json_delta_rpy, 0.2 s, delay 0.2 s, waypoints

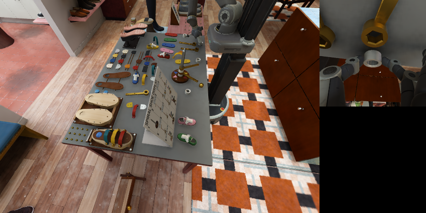R 168 -320 33, -50 -4 -87, 9 -100 0, 37, tips 0 -31 176, 30 114 166, 0 29 178, -30 115 164. Base. Camera 481 1066 858, 6 -54 -84, -100 -8 -1

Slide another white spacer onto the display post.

{"arm": {"position": {"x": 59.8, "y": 29.4, "z": 64.4}, "rotation": {"roll": 0.2, "pitch": 0.4, "yaw": 0.2}, "grip": 0.14, "thumb": {"thumb_x": 0.0, "thumb_y": 14.6, "thumb_z": -3.8}, "index": {"index_x": 0.0, "index_y": -11.7, "index_z": 7.4}, "middle": {"middle_x": 0.0, "middle_y": -20.7, "middle_z": -6.9}, "ring": {"ring_x": 0.0, "ring_y": -12.8, "ring_z": 8.6}}, "base": {"forward": -0.1, "left": 0.0, "turn_left": 0.0}}
